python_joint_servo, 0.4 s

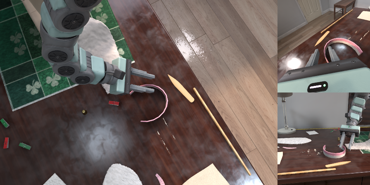R joints 33 26 -15 -13 19 -26 19, 380 62 44, -68 43 -59, 54 84 0, 38. Torso joints 452. Camera 517 225 892, -10 -18 -98, -87 49 0
arm.servo_j([0.572, 0.445, -0.258, -0.220, 0.329, -0.447, 0.333])
arm.gripper.move(0.038)
torso.move(0.452)

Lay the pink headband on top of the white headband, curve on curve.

arm.servo_j([0.670, 0.471, -0.321, -0.211, 0.383, -0.502, 0.369])
